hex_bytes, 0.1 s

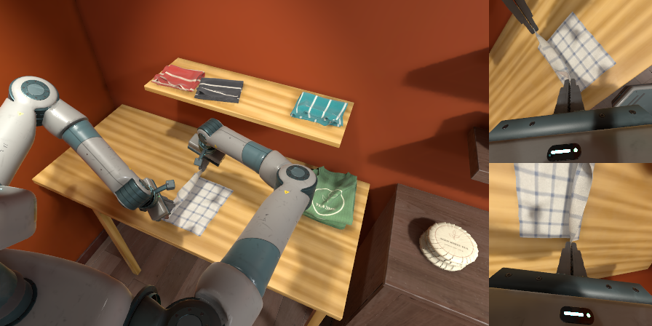R -150 881 779, -21 94 26, -86 -31 42, 2. L -248 885 604, 16 87 46, 53 32 -79, 2. Base. Camera 983, 1 74 67, 100 -2 0

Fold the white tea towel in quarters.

7FB7A180F784800816FFF82A84B82380E7CB8C8FFF800800800
